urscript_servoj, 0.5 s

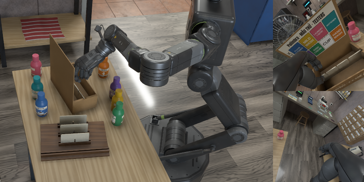R joints 117 19 -79 86 -102 96 -115, 516 -31 382, 0 0 -100, 100 0 0, 96, tips 15 -12 123, 21 106 124, 4 106 125, -13 107 122, -28 104 102. L joints 111 60 -117 121 50 -86 106, 474 326 124, 7 7 -100, -76 -64 -10, 21, tips 15 -29 125, 24 -65 126, 6 -65 126, -10 -41 65, -22 -40 59. Torso joints 277. Base. Camera 238 1414 1117, 1 -73 -68, -98 -14 14
servoj([2.0496, 0.3332, -1.3775, 1.5017, -1.7886, 1.6768, -2.0056]) # right
rq_move(0) # right
set_thumb([0.015, -0.012, 0.123]) # right
set_index([0.021, 0.106, 0.124]) # right
set_middle([0.004, 0.106, 0.125]) # right
set_ring([-0.013, 0.107, 0.122]) # right
set_little([-0.028, 0.104, 0.102]) # right
servoj([1.9404, 1.0391, -2.0455, 2.1080, 0.8704, -1.4929, 1.8481]) # left
rq_move(199) # left
set_thumb([0.015, -0.029, 0.125]) # left
set_index([0.024, -0.065, 0.126]) # left
set_middle([0.006, -0.065, 0.126]) # left
set_ring([-0.010, -0.041, 0.065]) # left
set_little([-0.022, -0.040, 0.059]) # left
set_torso([0.277])
set_base([0.000, 0.000, 0.0000])

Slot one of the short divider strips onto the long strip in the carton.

servoj([2.0494, 0.3334, -1.3775, 1.4999, -1.7885, 1.6762, -2.0076]) # right
servoj([1.9976, 1.4396, -2.0809, 2.2639, 0.7524, -1.2587, 1.3977]) # left
set_index([0.023, -0.065, 0.126]) # left
set_ring([-0.010, -0.041, 0.066]) # left
set_base([0.000, 0.000, -0.0004])
